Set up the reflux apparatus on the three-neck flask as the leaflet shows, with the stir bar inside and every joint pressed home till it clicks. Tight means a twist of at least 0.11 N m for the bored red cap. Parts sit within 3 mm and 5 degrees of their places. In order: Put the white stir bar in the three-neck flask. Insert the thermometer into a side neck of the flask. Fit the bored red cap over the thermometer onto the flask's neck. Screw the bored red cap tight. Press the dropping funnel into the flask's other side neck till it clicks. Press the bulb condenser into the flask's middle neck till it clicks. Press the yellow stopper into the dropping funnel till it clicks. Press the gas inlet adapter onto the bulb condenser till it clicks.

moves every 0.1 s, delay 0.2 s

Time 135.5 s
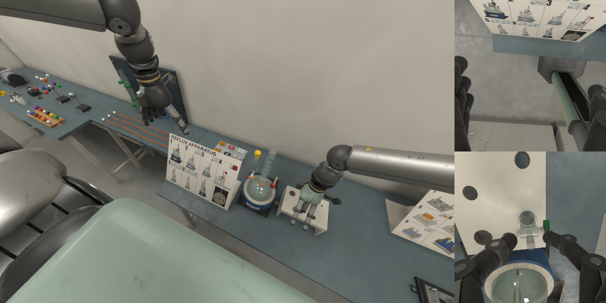C550 R583665310497600493457492410026t500477645i523603629m500521647r477603629e621548267 L451588348500600499590500457126t500576645i523426647m500426647r477426647e401493295

Rt500505500m500495500
Rt500505500m500495500
Rt500505500m500495500
Rt500505500m500495500
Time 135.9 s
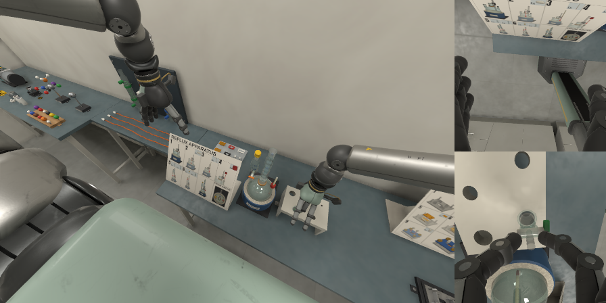C551 R583665310497600493457492410016t500482645i523603629m500516647r477603629e621548267 L451588348500600499590500457126t500576645i523426647m500426647r477426647e401493295

Rt500505500m500495500
Rt500505500m500495500
Rt500503499m500494498r500500501
R500498499t500510495i500497503m500482491r500497503
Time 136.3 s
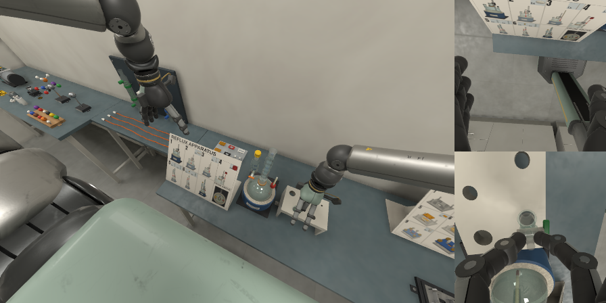C550 R583665310497600493457492410006t500487645i523603629m500511647r477603629e621548267 L451588348500600499590500457126t500576645i523426647m500426647r477426647e401493295

R500491499t500517490i500494505m500472483r500494505
R500482499t500520489i500494505m500470481r500494505
R500473499t500520490i500494505m500470482r500494505
R499466500i500494505r500494505
R495458503i500494505r500493505
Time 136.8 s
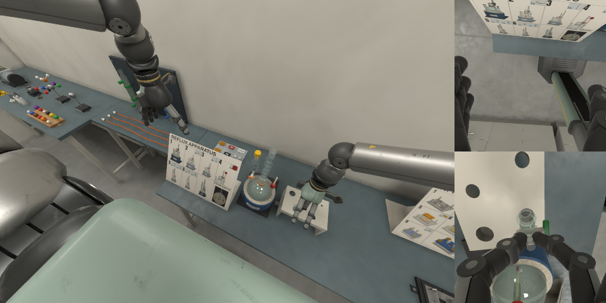C551 R583661310497600493457492410002t500489644i523598633m500509646r477598633e622546266 L451588348500600499590500457126t500576645i523426647m500426647r477426647e401493295

R492452506i500493505r500493505e495470498
R490451508r500493504
R487449509r500493504
R486450510i500497502r500494504
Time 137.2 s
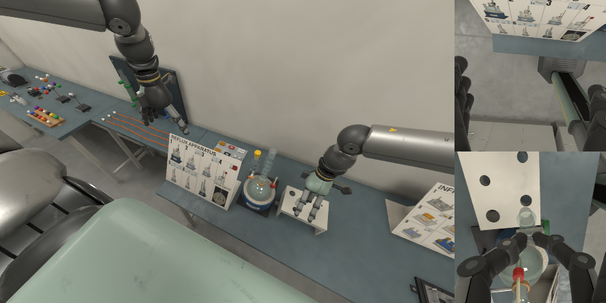C550 R581644312497600493457493410002t500489644i523592638m500509646r477591638e621535264 L451588348500600499590500457126t500576645i523426647m500426647r477426647e401493295

R486450511r500494503
R485451511e483472503
R484450511e476464502
R483453512r500497501e474466502
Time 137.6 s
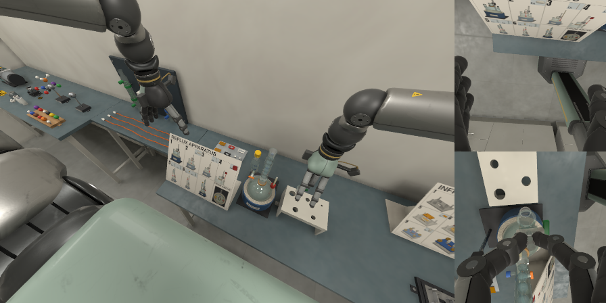C551 R575622316497600493457493410002t500489644i523588641m500509646r477584643e617524264 L451588348500600499590500457126t500576645i523426647m500426647r477426647e401493295

R481452513e471467502
R480454513r500497501e468468502
R479455515500501501500e466473504
R476458516e462477505
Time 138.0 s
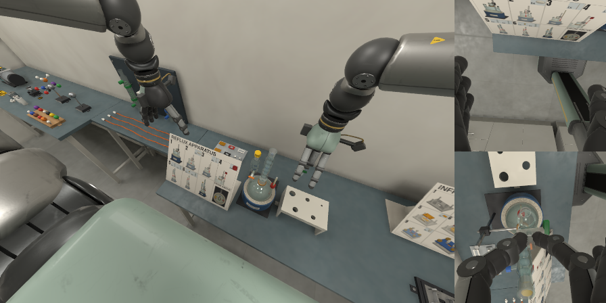C550 R568603322497600493457493410002t500489644i523587641m500509646r477580644e606508264 L451588348500600499590500457126t500576645i523426647m500426647r477426647e401493295

R474460517500500500500e456477505
R472467517e456485508
R471476517e460494512
R476490513
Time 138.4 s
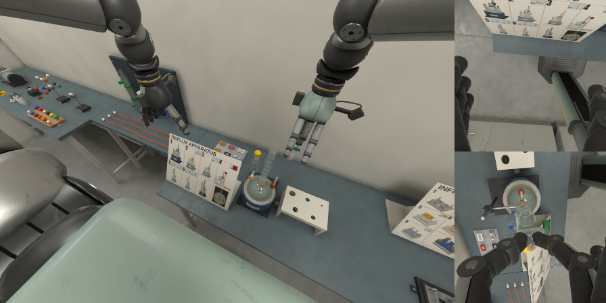C551 R556582330497600493456492411002t500489644i523587641m500509646r477578645e589496265 L451588348500600499590500457126t500576645i523426647m500426647r477426647e401493295

R483502509
R493510503
R500511500
R502507498
